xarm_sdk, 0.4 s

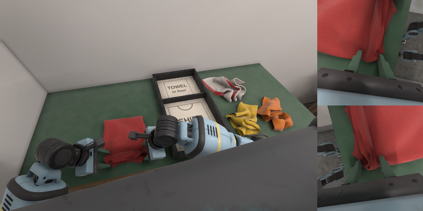R 352 -27 818, 14 34 -93, 99 -6 13, 45. L 361 131 819, 11 -39 -91, -99 5 -14, 41. Base. Head -15 52. Camera 130 -20 1398, 59 -16 -79, -26 -97 0
right.set_servo_cartesian([351.9, -26.8, 818.5, 172.2, -20.0, 89.4])
right.set_gripper_position(347)
left.set_servo_cartesian([361.2, 131.2, 818.8, -171.0, -22.4, -96.6])
left.set_gripper_position(315)
base.move(0.0, 0.0, 0.0)
head.move(-15.0, 52.1)

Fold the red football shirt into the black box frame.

right.set_servo_cartesian([355.4, -26.9, 815.5, 171.9, -20.0, 89.4])
right.set_gripper_position(266)
left.set_servo_cartesian([365.0, 130.6, 816.5, -170.4, -22.5, -96.8])
left.set_gripper_position(236)
base.move(-0.2, 0.0, 0.0)
